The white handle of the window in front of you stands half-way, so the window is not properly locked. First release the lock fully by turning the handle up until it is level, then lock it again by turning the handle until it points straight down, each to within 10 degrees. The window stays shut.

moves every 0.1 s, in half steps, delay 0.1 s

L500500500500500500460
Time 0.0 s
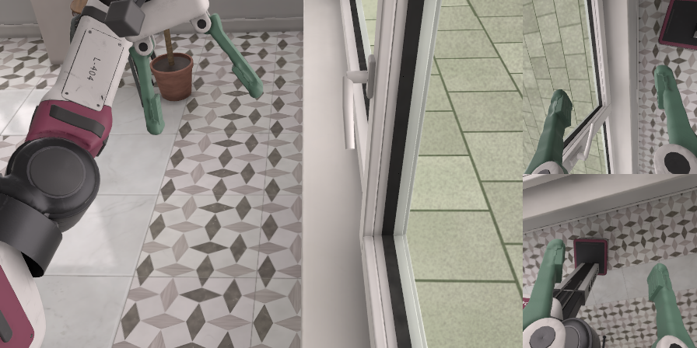C539 R443589241529596498450513415100e374555224 L481580378530592474405528488100e448567436

L505504497499500503460
L512512492497500507460
L522528483492498513500
L537546473486496519500
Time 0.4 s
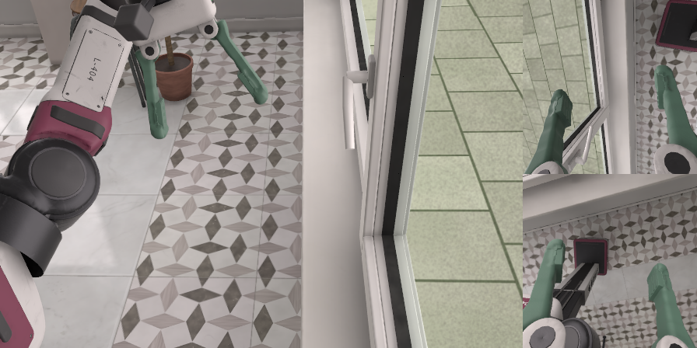C539 R443589241529596498450513415100e374555224 L482582377527592472404524487098e448567436

L550562467480496525460
L556570461474496526500
L556574461469494525500
L554572462464492521500
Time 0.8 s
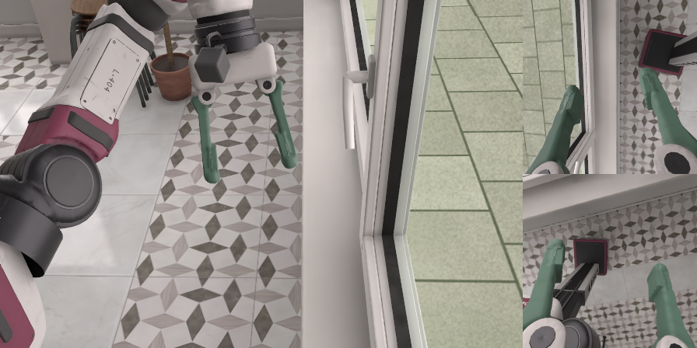C539 R443589241529596498450513415100e374555224 L493597369510590458402503482065e454571436

L552570466462492518500
L548570471461490514500
L543570474459488510500
L541572478458482506500
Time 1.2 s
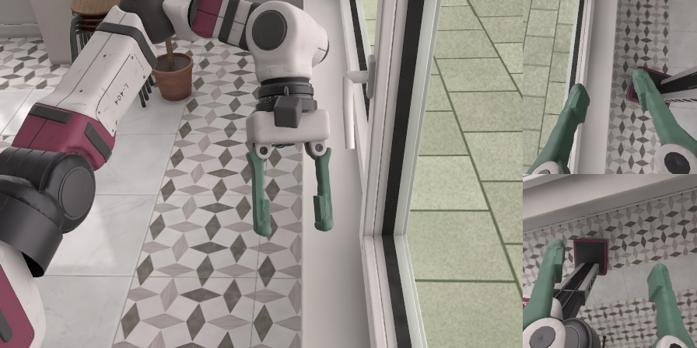C539 R443589241529596498450513415100e374555224 L505615362502572431404481478055e456576437

L541572485459476503500
L540566495461468499500
L538562506469460496500
L531556518477456498500
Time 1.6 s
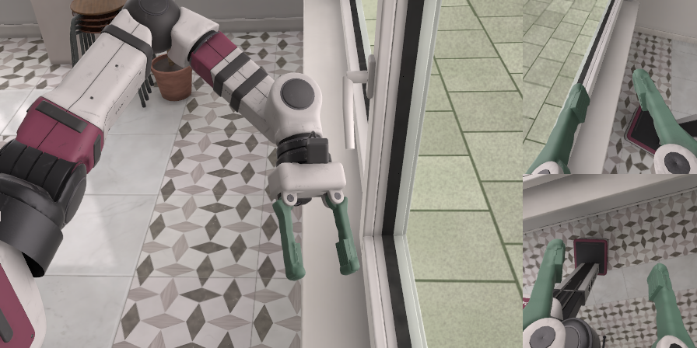C539 R443589241529596498450513415100e374555224 L512628361516552416410472466055e456580439

L525552527481454500500
L521546532482454502500
L517542537485454503500
L515538538485454503500
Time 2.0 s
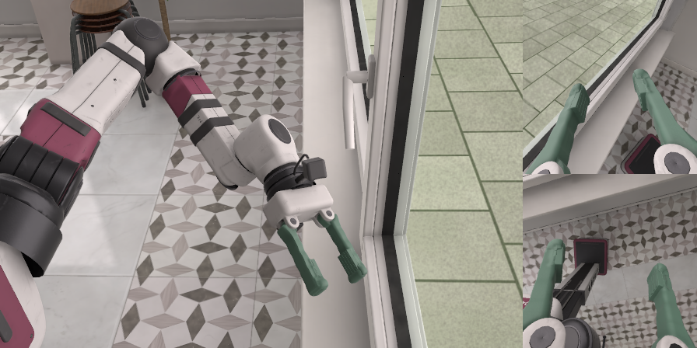C539 R443589241529596498450513415100e374555224 L517639367544540419426465443055e448592444

L515532538484454501500
L519528540484454498500
L520526542486454497500
L520524545486454497500
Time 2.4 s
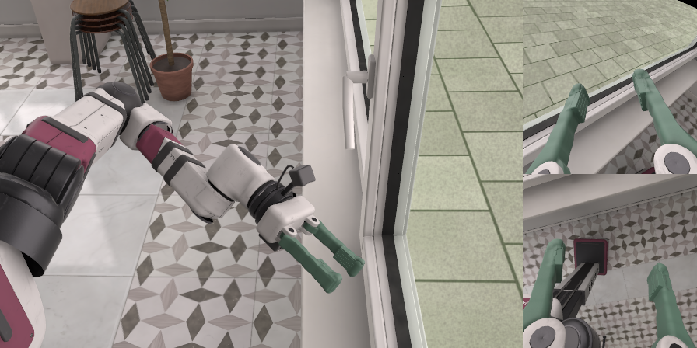C539 R443589241529596498450513415100e374555224 L521647377573530438453456424055e429626444

L519522547484452498500
L517516551486452497500
L515512555486454497500
L513510561486456497500
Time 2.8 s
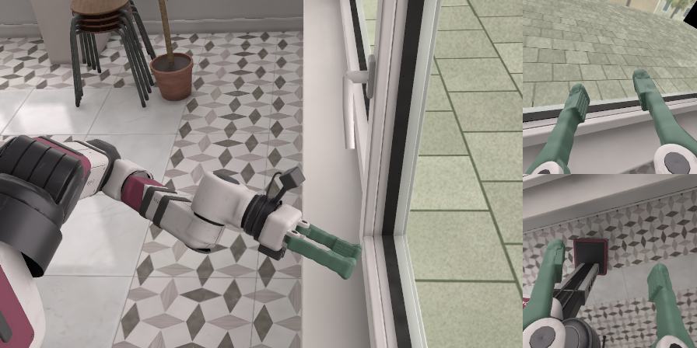C539 R443589241529596498450513415100e374555224 L524650387589523461478449417055e422641436

L512506562485458495500
L508502559486462493500
L506500556486466490500
L506498556485472488500
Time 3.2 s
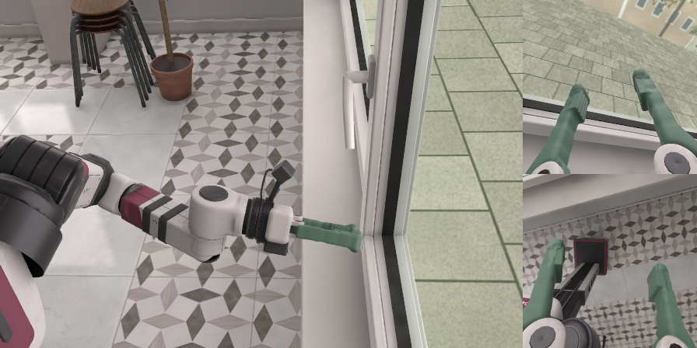C539 R443589241529596498450513415100e374555224 L527651400598517488501440420055e419646432

L506496556486476485500
L508490559487476480500
L508484564486478475500
L510472570486478468500
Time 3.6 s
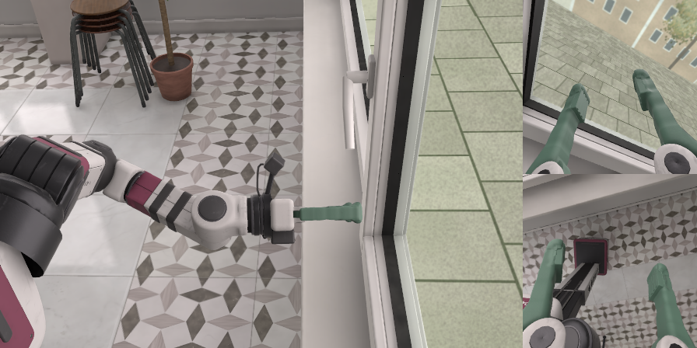C539 R443589241529596498450513415100e374555224 L528649415600501508506431428055e421640437

L512458576489478462500
L510448574493478457500
L506444568496478457500
L501450557498478463500
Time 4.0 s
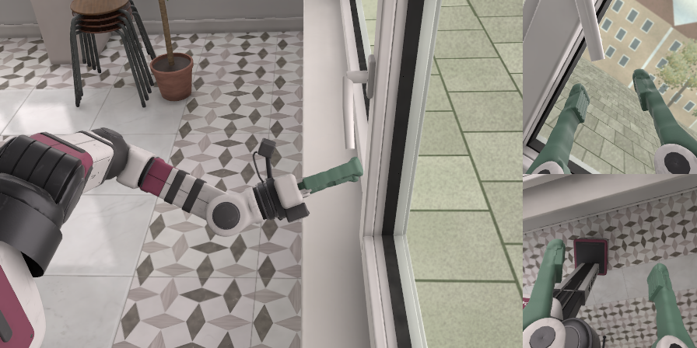C539 R443589241529596498450513415100e374555224 L530639432593471525495426432055e426637439

L499456546499480469500
L497464535501482476500
L496474527500486481500
L495484518498490487500
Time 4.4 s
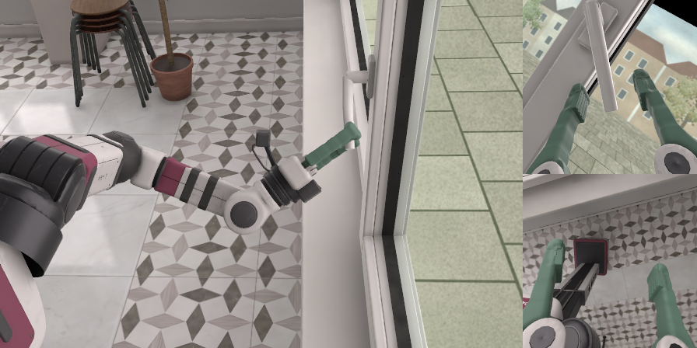C539 R443589241529596498450513415100e374555224 L530631439583456535490428431055e430639438

L497490509500494493500
L499496506
hold
hold
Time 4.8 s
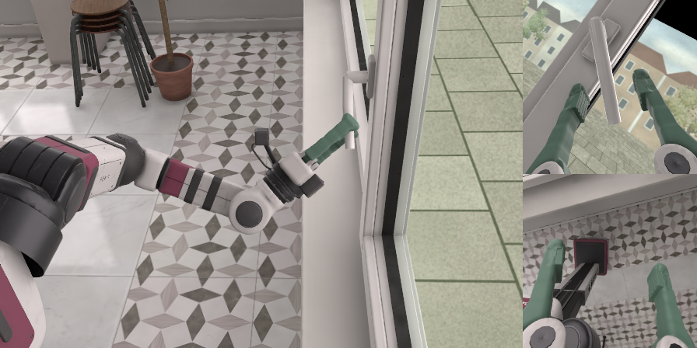C539 R443589241529596498450513415100e374555224 L529629441579452538489428431055e431639437

hold
L499500498500500500460
L500500500500500500460
L500500500500500500460
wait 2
L500500500500500500460
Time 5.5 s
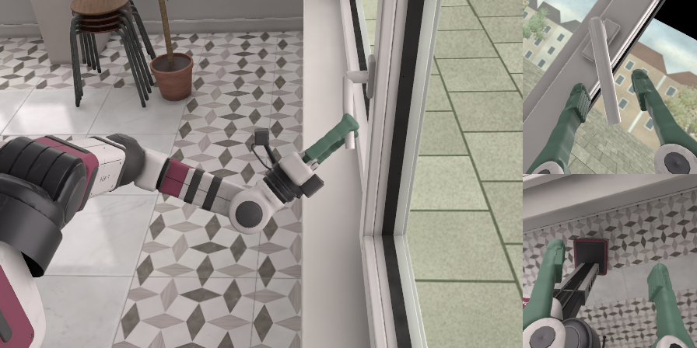C539 R443589241529596498450513415100e374555224 L529629441579452538489428431049e431639437

L500500500500500500460
hold
hold
hold
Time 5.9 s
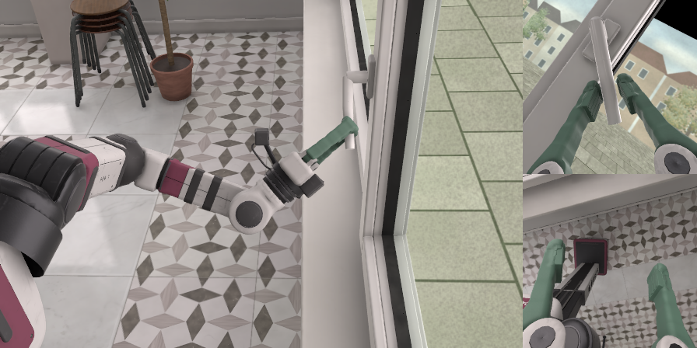C539 R443589241529596498450513415100e374555224 L529630442579452538490428431017e431639437

hold
hold
L499496496497500499500
L500492493493500500500
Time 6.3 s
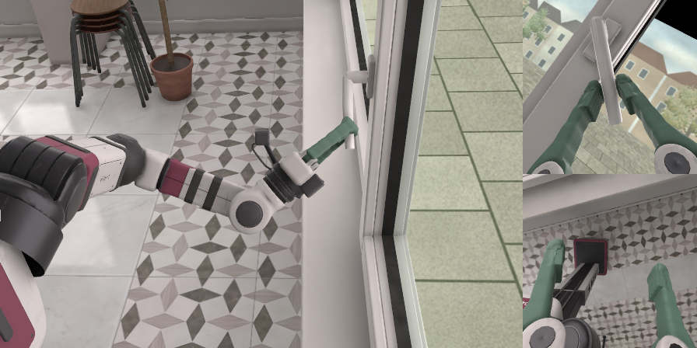C539 R443589241529596498450513415100e374555224 L529630442579452538490428431016e431639437

L498484487483500499500
L499472479473500499500
L499462472466502499500
L498452468465502497500
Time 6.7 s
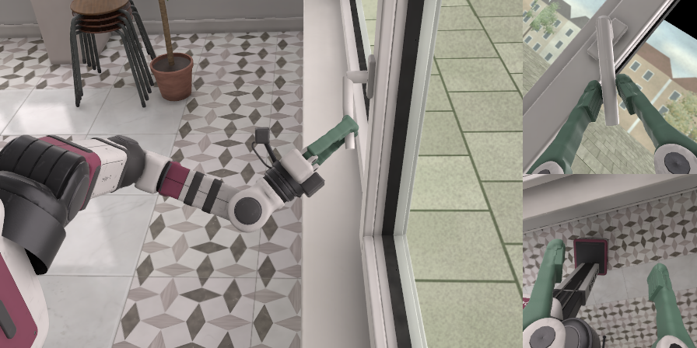C539 R444588243528596497450512414100e374555224 L529629442579461547493418444017e430641437

L500444464466502496500
L502428467467504493500
L504428473468504495500
L502440482469502496500
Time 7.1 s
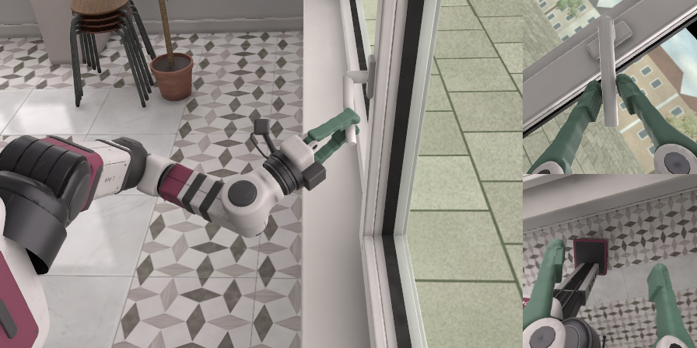C539 R443588242528596497449513415100e373555224 L529623438580477556494405470016e435638438

L502446489471502495500
L503444491471502495500
L503448491478500495500
L503456493487500494500
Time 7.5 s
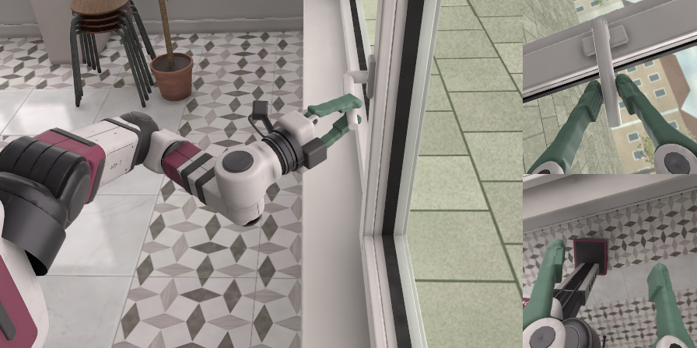C539 R443588242528596497449513415100e373555224 L529617436580494560496400496016e441625443

L501464494496502493500
hold
L494482494502500499500
hold
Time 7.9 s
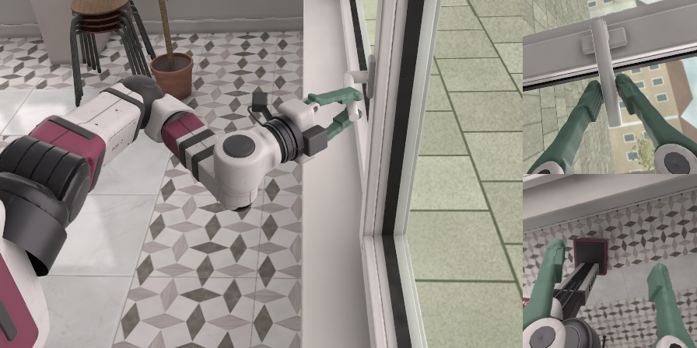C539 R444589242528596497450513415100e373555224 L529616436580499560496400503016e442616445

hold
R490500495
hold
L494484494
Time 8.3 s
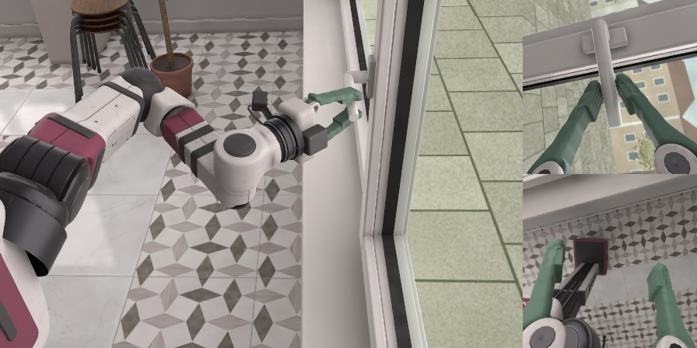C539 R444589242528596498450513415100e373555224 L529616436580500560497400504016e442613446

L494486494
L494488494
L496490493
L496492493
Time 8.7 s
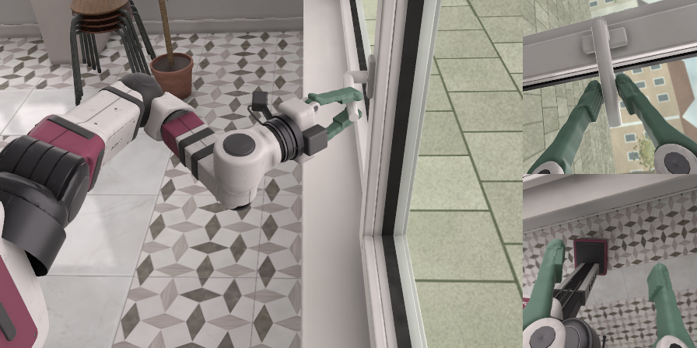C539 R444589242528596498450513415100e374555224 L529616436580500560497400503016e442616445

L494494494
L495496496
L497498495
L498500497503500498500
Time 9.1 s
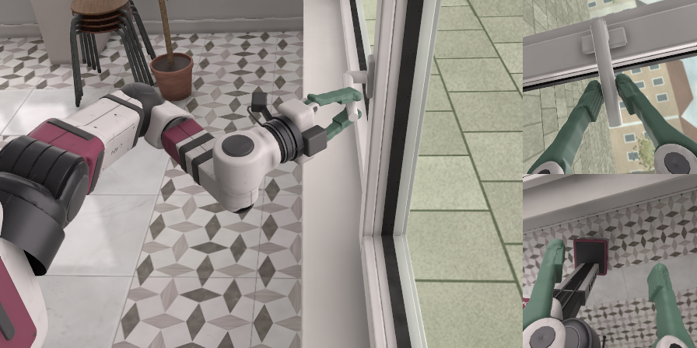C539 R443589242528596497450513415100e374555224 L529616436580499560496400503016e441620444

L499504496508500495500
L506514498516500492500
L512532504526500495500
L514550507532500498500
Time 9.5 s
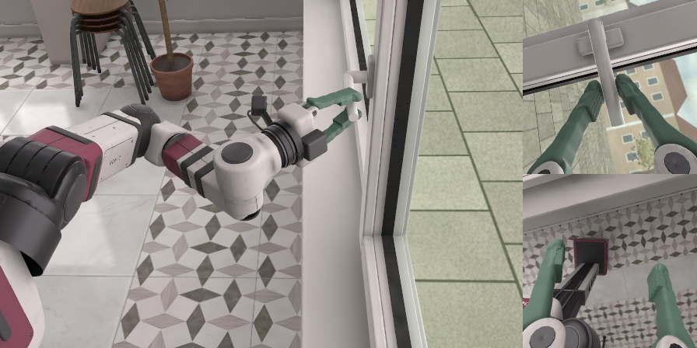C539 R442588241529596498450513415100e374555224 L529616436580490560491400495016e440630441

L517560511533500502500
L518560517530500506500
L517558522530498506500
L518558527530498506500
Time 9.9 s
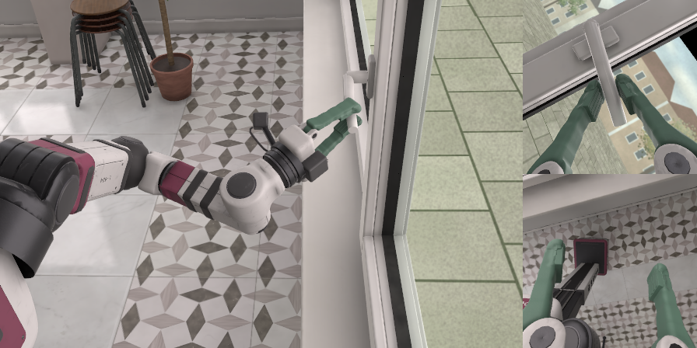C539 R441589240529596498450514415100e374556224 L529621437578468553486407465016e435641436

L517556530529498507500
L517556534529498507500
L518554538530496509500
L517554541532496508500
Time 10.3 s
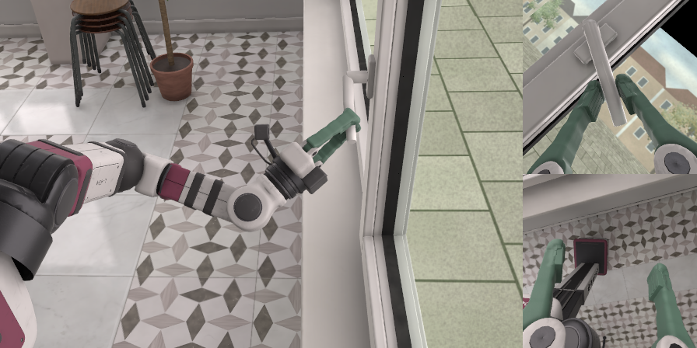C539 R440589239529596498450514415100e373555224 L529625439578456545485418445016e434641436

L517552544530496506500
L516550549530496506500
L515548552530494506500
L513544553529494507500
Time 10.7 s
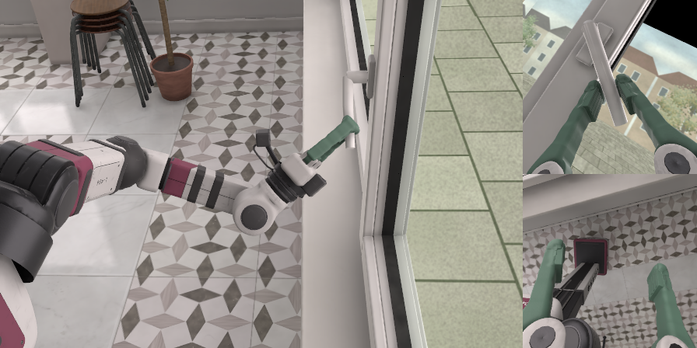C539 R441589239529596498450514415100e373555224 L530629441577444531484436425017e434640437

L513542556530494506500
L513540561532494505500
L512536562529492505500
L511532564529492505500
